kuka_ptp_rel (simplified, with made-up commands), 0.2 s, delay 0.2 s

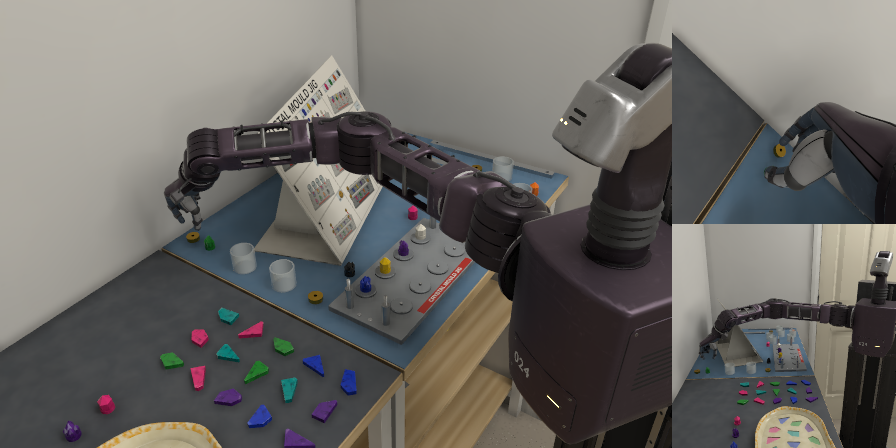R joints 100 81 -101 67 62 -67 49, 445 -635 105, -7 -4 -100, 54 -84 0, 17, tips 12 18 104, 13 61 105, 6 36 62, -8 33 55, -18 33 50. Torso joints 616. Base. Camera 490 395 759, -26 -78 -57, -93 35 -6

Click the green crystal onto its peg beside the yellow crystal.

PTP_REL {A1 -2.66, A2 -1.26, A3 -0.42, A4 -4.95, A5 -0.06, A6 0.54, A7 5.83}
GRIP(17.8)
